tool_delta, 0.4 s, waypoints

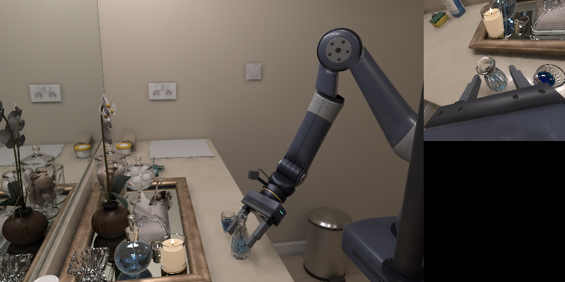R 77 485 802, -64 62 -45, -57 1 82, 66. Camera 1363, 0 28 96, 100 -1 0

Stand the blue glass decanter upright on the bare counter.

R538500432500491500500
